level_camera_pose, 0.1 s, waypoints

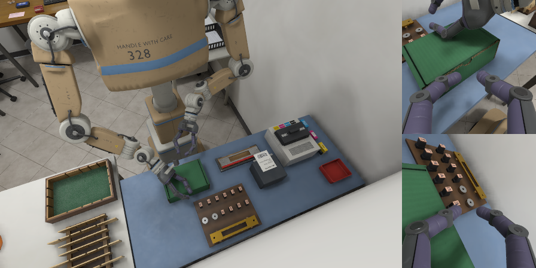R -54 846 231, 74 39 -55, -25 -60 -76, 20, tips 0 -19 146, 0 18 146. L -84 840 419, -23 56 -80, -96 0 28, 21, tips 0 19 146, 0 -19 147. Base. Camera 941, 0 85 52, 100 0 0
R486711308574539445475440424020t500500500i500500500 L479710355477556420404500528021t500500500i500500500 B500500500

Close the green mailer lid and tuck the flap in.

R486712308575531442473434430022t500499500 L484710357477555420404500528020t500501500
